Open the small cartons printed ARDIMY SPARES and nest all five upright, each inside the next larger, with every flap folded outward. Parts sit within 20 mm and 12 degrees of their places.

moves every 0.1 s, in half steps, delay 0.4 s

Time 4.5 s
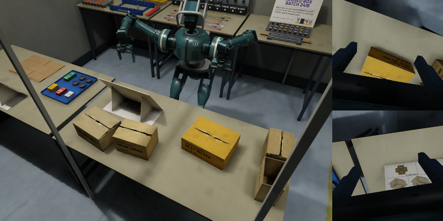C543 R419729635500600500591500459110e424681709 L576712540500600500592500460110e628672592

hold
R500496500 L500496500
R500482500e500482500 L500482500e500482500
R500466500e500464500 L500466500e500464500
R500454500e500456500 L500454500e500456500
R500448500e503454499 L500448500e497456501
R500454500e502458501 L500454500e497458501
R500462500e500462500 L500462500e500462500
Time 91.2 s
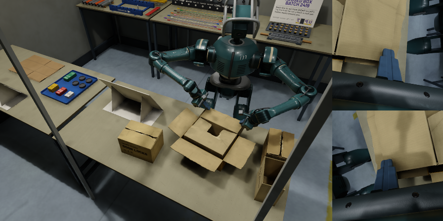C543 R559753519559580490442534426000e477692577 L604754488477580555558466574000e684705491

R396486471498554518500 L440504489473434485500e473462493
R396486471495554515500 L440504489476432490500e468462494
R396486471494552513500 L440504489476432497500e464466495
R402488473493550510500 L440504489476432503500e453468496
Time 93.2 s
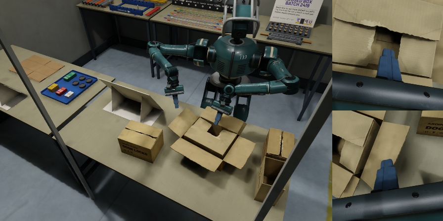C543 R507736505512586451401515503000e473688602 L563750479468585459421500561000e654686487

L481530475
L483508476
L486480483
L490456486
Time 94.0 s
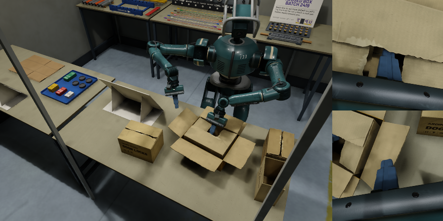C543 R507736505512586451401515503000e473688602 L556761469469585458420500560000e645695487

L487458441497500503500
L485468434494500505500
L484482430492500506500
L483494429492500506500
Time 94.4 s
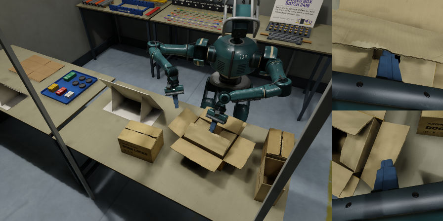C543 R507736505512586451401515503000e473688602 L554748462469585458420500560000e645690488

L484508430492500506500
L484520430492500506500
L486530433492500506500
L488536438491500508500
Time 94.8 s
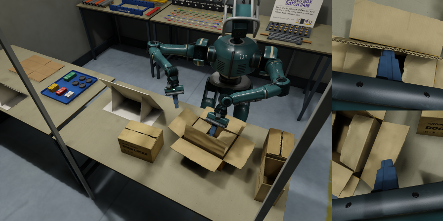C543 R507736505512586451401515503000e473688602 L551742447466582455420500560000e643689488

L499550451491500508500
L506558466489500507500
L507542483491498508500
L504514495494498506500e509504497
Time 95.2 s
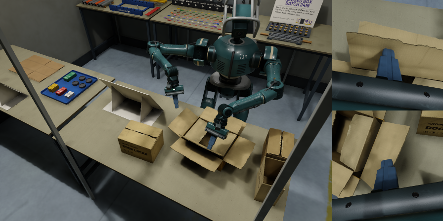C543 R507736505512586451401515503000e473688602 L548747432463578450420500560000e637695489

L500474500495500503500e508478496
R500500500e500498500 L499442504497502497500
Re500494500 L503442524498514479500
L504460545497526457500
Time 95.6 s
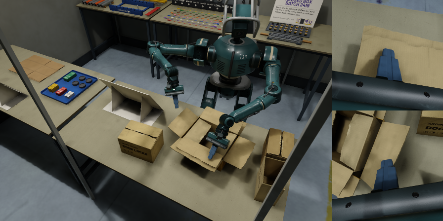C543 R507736505512586451401515503000e473688602 L549757426459573445420500560000e637702489

L505482563497536444500
L505494569500542439500
L507500569503546438500
L507500569505546439500
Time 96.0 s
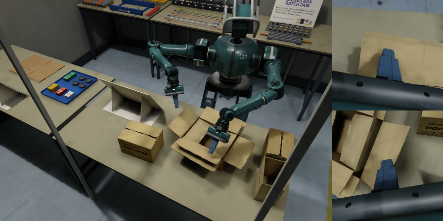C543 R508736505512586451401515503000e473688602 L549747429463576446425510566000e638695489

L507500569509546440500
L509500570514548444500
L519504573515542452500
L527508574512532462500
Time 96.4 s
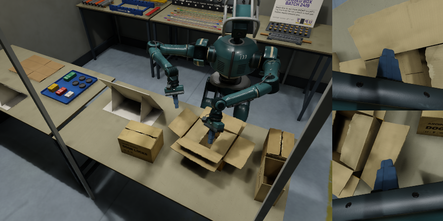C543 R507736505512586451401515503000e473688602 L550745444485588455461536585000e630688492

L531512560507518479500
L528512544
L519506521
hold
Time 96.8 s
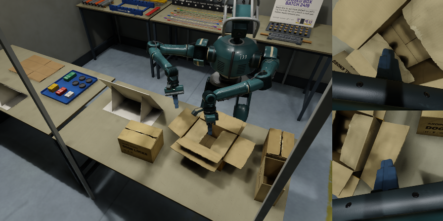C543 R507736505512586451401515503000e473688602 L553745460508593465505535594000e622685497

hold
hold
hold
hold
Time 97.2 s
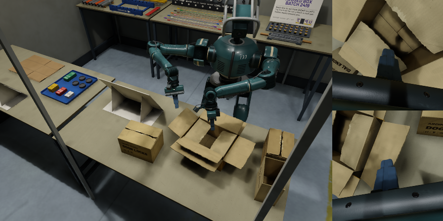C543 R508736505512586451401515502000e473688602 L558747468511593466512532594000e625683495

L502522494
L504546489501498498500
L504564487499498496500
L503572490496498492500
L504572495494500492500
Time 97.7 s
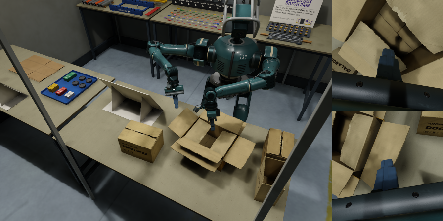C543 R507736505512586451401515503000e473688602 L558748468511594466512532594000e625683495

L503564497491500489500
L514548490488500484500
L522528484485500481500
L522504484488500486500
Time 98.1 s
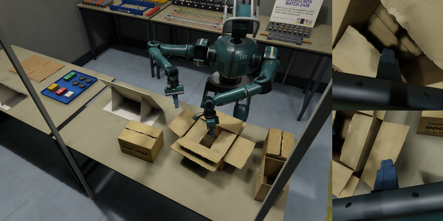C543 R507736505512586451401515503000e473688602 L559762465516592465512533594000e622690495

L519486487493500489500
L511476493
L503468497500500500500
L503458497503500505500
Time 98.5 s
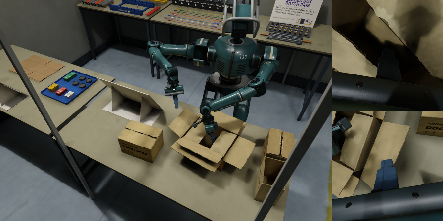C543 R507736505512586451401515503000e473688602 L562771463527586457517539590000e617697498

L506450495503500505500
L514444490
R503500499 L524440484501500503500
R517504486506498508500 L534440477503500503500
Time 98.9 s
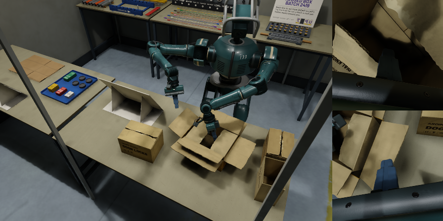C543 R507736505512586451401515503000e473688602 L564765462529585456518541590000e618694498

R534508473512494516500 L540446473505500506500
R549514457516488522500 L545458470509500511500
R561516446523484528500e542448368 L550468470515500519500
R574518438528482532500e567444347 L553480464517500524500
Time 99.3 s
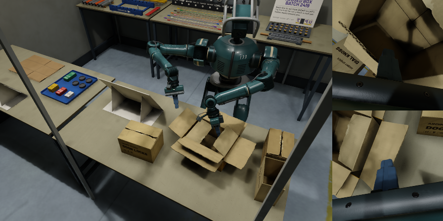C543 R508736505511587451401515503000e473688602 L568752459526586457517540590000e624686495

R577518434528482532500 L556494463519500525500
R579522435530482532500 L556508463519500525500
R577520434530480531500 L553524466519500525500
R577520434531480529500 L548538469517500524500
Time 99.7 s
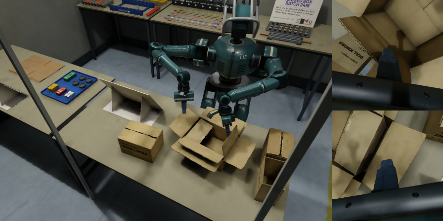C543 R520739495498594465400496493000e478679580 L579744452516592464513534593000e639680491

R579522437531482527500 L543546472517500524500
R576536440527484521500 L537554476519498525500
R565550447520488517500 L531558481518498523500
R542564467511494512500 L519552487514500521500
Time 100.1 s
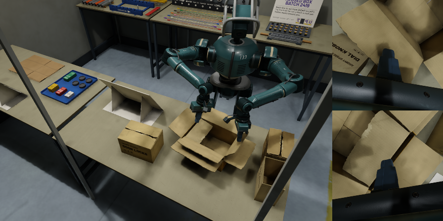C543 R537744480479597487406476476000e501674548 L591747444497598478507522597000e658684488

R521570486506498508500 L509536492513500519500
R506570494506500508500 L505492497507500511500
R498564499505500510500 L503446497503498503500
R486546510508500513500 L502426492503484505500
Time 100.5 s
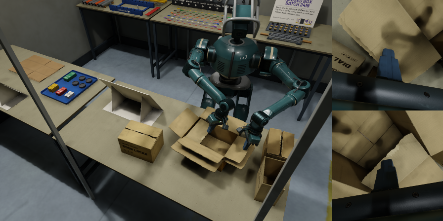C543 R552753468465594502414468461000e530683529 L598759440480598492504509599000e670694487

R474526517510500516500 L500428485506466508500
R469512519510500516500 L502440480512446514500e515472507
R472502521510498516500 L502452475517434520500
R481488515 L502456473518430523500
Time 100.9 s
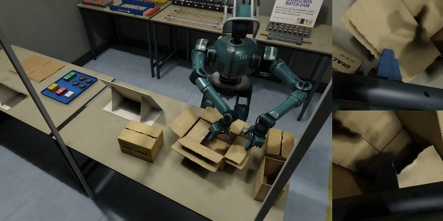C543 R553767467458590508416464459000e540695525 L599754439472596496501504600000e673696488

R492474506 L500458473519430525500
R496466501499502497500 L500460473520436523500
R498464499 L501466477519446521500
R494456505497500495500 L500480487511468512500
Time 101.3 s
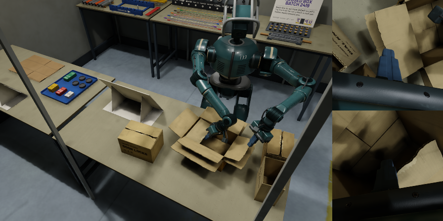C543 R547769471448584514421458455000e542698525 L600741434463592491459492591000e676691489

R489446509
R481440515499500497500
R474440521e462446520
R466444527497500495500
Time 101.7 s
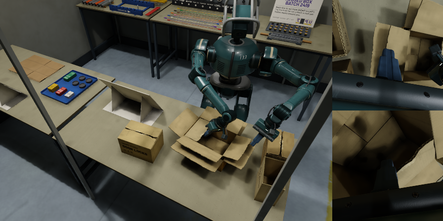C543 R546762472449585513420459456000e539693526 L600733429453587485427472563000e679689490

R459452531492500491500
R455466536488500484500
R452474537486502479500
R450488539484502476500
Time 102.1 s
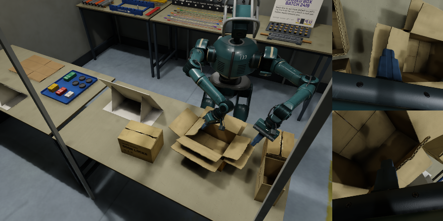C543 R542749476451586512419460457000e531682529 L600733428453587485427472562000e679689490

R451500541483500476500
R452516539483500476500
R454528538483500476500
R459540535483500474500
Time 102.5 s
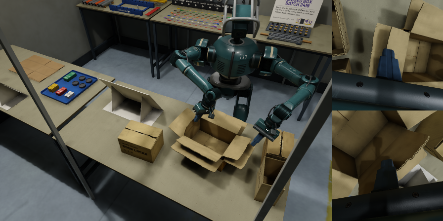C543 R531742484463593503414467461000e513673539 L600733428453587485427472562000e679689490

R463548532483500474500
R469556526484500476500
R477558520484500478500e463536557
R486544512485500481500e472530550
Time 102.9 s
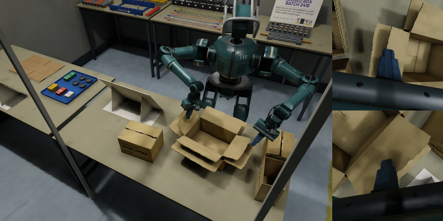C543 R521746493481598489409479464000e492674556 L600733428453587485427472562000e679689490

R492520506490500484500e483520534
R495480503494500492500
R496444501497504497500
R492430498495520494500
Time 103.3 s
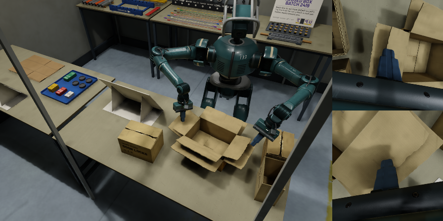C543 R515758498499597477406491466000e480683571 L600733428453587485427472562000e679689490

R487434496493538489500
R479444493488556484500 L500500500
R475452492485566481500
R475458492484568478500e495492530
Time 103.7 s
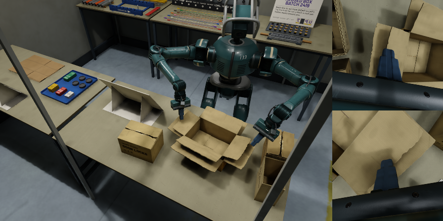C543 R514752498504596472405495469000e478684578 L600733428453587484427472562000e679689490

R475458492484568476500
R479462493485562474500
R481468494486552477500
R489482496492530485500
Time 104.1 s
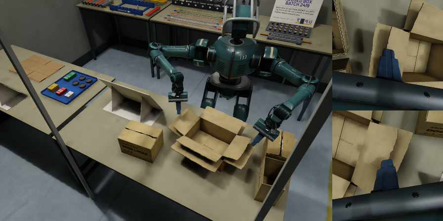C543 R509739497502592461401508512000e476682585 L600733429453587485427472562000e679689490

R497494497497510495500
hold
hold
R487504488499496502500 L478502503500496500500
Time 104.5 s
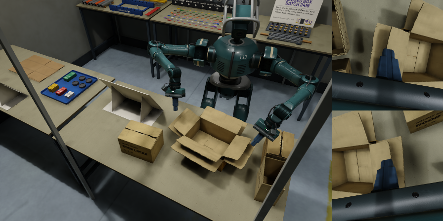C543 R505732496500587451418528550000e475682590 L600733429453587484427472562000e679689490

R472510470499490502500 L453502510500492500500
R459516451501486503500 L426504516499488497500
R448518439501482504500 L406506518497484495500
R441520429501478504500e512504449 L391506520497482495500
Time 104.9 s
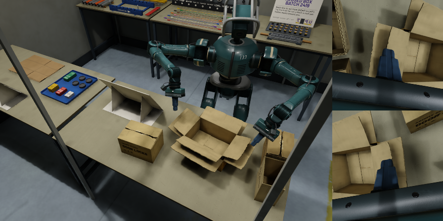C543 R504732495499587451419528551000e475682591 L600733428453587484426472561000e679689490

R432522422499476504500e516510436 L382506521495480496500
R430524417498474506500e521520427 L381508523494478498500
R429524419498474506500 L383506524494478498500
R436522425499478504500 L390506522496480499500
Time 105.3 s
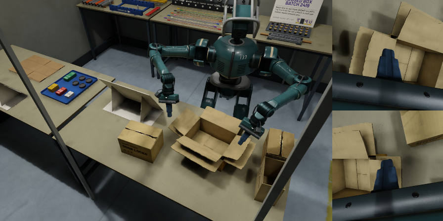C543 R494735484503587451413526541000e476683584 L582734432457588479420474554000e669687488

R443518436499482504500 L401506521496484499500
R457514449497486503500 L424506516496488499500
R472510464497488503500 L446502510496490499500
R485506483 L473500506
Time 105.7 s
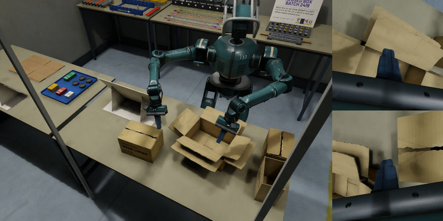C543 R478740466509587452406523524000e481687568 L555735437463588469412478541000e645685489

R495502494
L501500498499500502500
hold
L500500500
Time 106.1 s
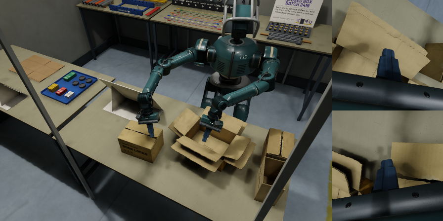C543 R470743456512587452403521513000e490694553 L540736440467587464408479533000e626686494

hold
B501496497
B502489491
B504482485
B505476480
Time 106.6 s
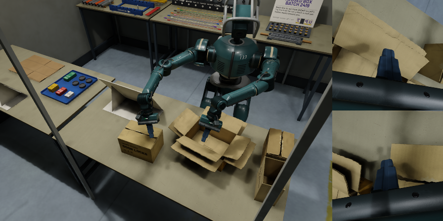C543 R470743456512587452403521513000e491694552 L540737440467587464408479533000e625686495

B506472476
B507469474
B507468473
B506468473
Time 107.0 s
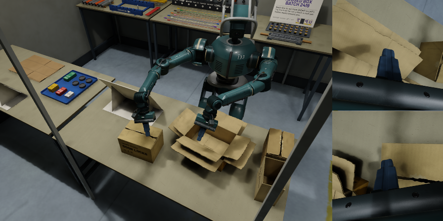C543 R462743460510587452403520516000e486694555 L532736442466587465409479536000e618686495

B506471475
B505475479
B504481484
B503488490
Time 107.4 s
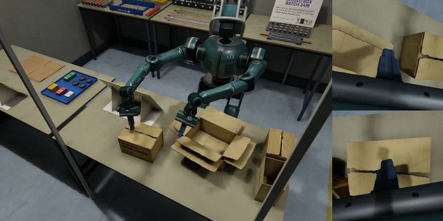C543 R438743474507587451405521523000e470694567 L506737451463587467412479543000e597686496

B501495496
hold
hold
hold
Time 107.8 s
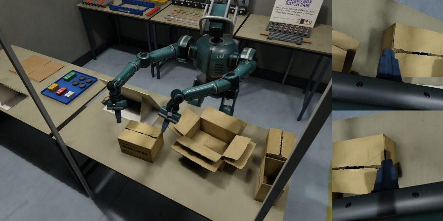C543 R419743487504587451407521530000e457694578 L486737460461587470415479548000e579686499

hold
hold
hold
R498508499 L500522500
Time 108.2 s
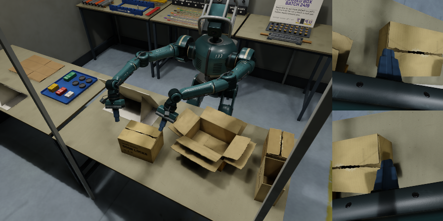C543 R417743489503587451407521530000e455694579 L484736461461587470415479549000e577686500

R498514499 L498544499
R499516497 L498552499
R499514497 L498546499
R498510499 L498528499499500497500
R500504500502500501500
